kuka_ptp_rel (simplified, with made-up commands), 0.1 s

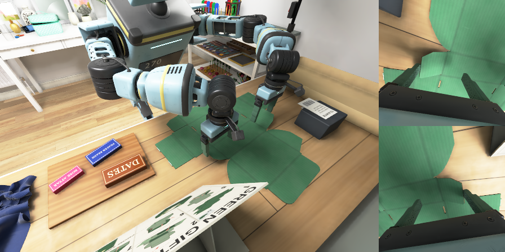R joints 128 19 -96 62 -81 85 -136, 652 -131 54, 0 9 -100, -3 -100 -9, 102. L joints 130 16 -99 59 -78 83 -139, 655 113 54, 0 -9 -100, -1 -100 9, 102. Torso joints 294. Base. Camera 888 -439 503, -57 44 -69, 63 77 -2

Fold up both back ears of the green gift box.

R: PTP_REL {A1 -0.52, A2 0.86, A3 1.54, A4 0.30, A5 1.36, A6 -1.42, A7 -0.68}
R: GRIP(85.1)
L: PTP_REL {A1 -0.60, A2 0.51, A3 1.73, A4 -0.59, A5 1.63, A6 -0.69, A7 -1.10}
L: GRIP(85.2)
